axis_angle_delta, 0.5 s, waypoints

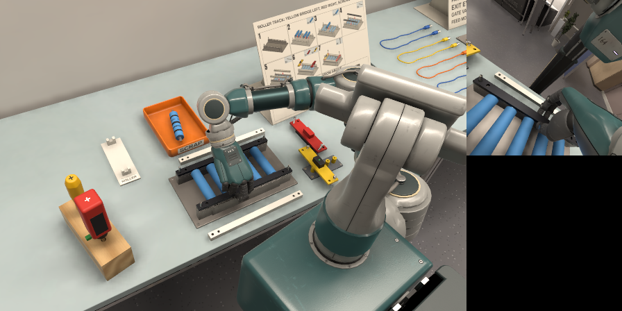R 379 -117 54, -1 -3 -100, -99 15 0, 11, tips 15 33 125, 24 59 125, 6 60 125, -10 43 56, -22 42 51. Base. Camera -61 294 865, 50 -43 -75, -61 -79 6

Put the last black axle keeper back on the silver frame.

position: 0.0 0.0 0.0; rotation: -0.86 -0.46 -0.22 0.1; gripper: 1.5; thumb: 0.0 -0.1 0.0; index: 0.0 0.1 0.0; middle: 0.0 0.2 0.0; ring: 0.0 -0.1 0.0; little: 0.1 0.0 0.0
base: 0.0 0.0 0.0
